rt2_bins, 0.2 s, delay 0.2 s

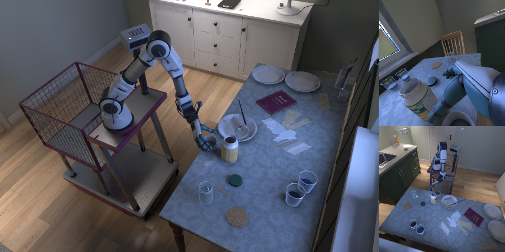R 801 7 876, 79 16 -59, 20 -98 0, 96, tips 15 -12 123, 21 106 124, 4 106 125, -13 107 122. Camera 1238 -916 2028, -37 60 -71, 88 48 -6

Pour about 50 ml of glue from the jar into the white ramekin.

0 146 133 110 128 128 128 0 128 128 128 128 128 128 128 128 128 128 128 128
